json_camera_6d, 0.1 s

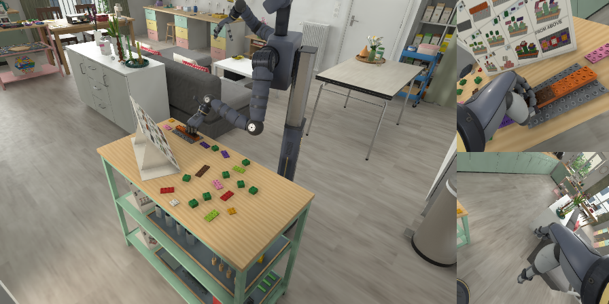R -33 -747 1820, -2 82 57, -92 -24 30, 96, tips 15 -12 123, 21 106 124, 4 106 125, -13 107 122, -28 104 102. L -215 -111 1652, -12 75 64, 71 -39 59, 0, tips 18 -38 106, 19 -51 107, 6 -44 74, -10 -40 65, -21 -39 59. Base. Camera 893, 3 -82 -57
{"right": {"position": [-0.033, -0.747, 1.820], "rotation": [-0.384, 0.521, -0.763, -0.923, -0.238, 0.302], "gripper": 0.096, "thumb": [0.015, -0.012, 0.123], "index": [0.021, 0.106, 0.124], "middle": [0.004, 0.106, 0.125], "ring": [-0.013, 0.107, 0.122], "little": [-0.028, 0.104, 0.102]}, "left": {"position": [-0.215, -0.111, 1.652], "rotation": [-0.698, -0.528, 0.484, 0.706, -0.390, 0.592], "gripper": 0.000, "thumb": [0.018, -0.038, 0.106], "index": [0.019, -0.051, 0.107], "middle": [0.006, -0.044, 0.074], "ring": [-0.010, -0.040, 0.065], "little": [-0.021, -0.039, 0.059]}, "base": [0.000, 0.000, 0.000]}

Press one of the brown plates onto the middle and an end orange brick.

{"right": {"position": [-0.032, -0.748, 1.820], "rotation": [-0.384, 0.520, -0.763, -0.923, -0.239, 0.301], "gripper": 0.096, "thumb": [0.015, -0.012, 0.123], "index": [0.021, 0.106, 0.124], "middle": [0.004, 0.106, 0.125], "ring": [-0.013, 0.107, 0.122], "little": [-0.028, 0.104, 0.102]}, "left": {"position": [-0.214, -0.116, 1.649], "rotation": [-0.698, -0.527, 0.485, 0.705, -0.389, 0.593], "gripper": 0.000, "thumb": [0.019, -0.049, 0.100], "index": [0.021, -0.042, 0.101], "middle": [0.006, -0.044, 0.071], "ring": [-0.010, -0.040, 0.063], "little": [-0.020, -0.039, 0.056]}, "base": [0.000, 0.000, 0.000]}
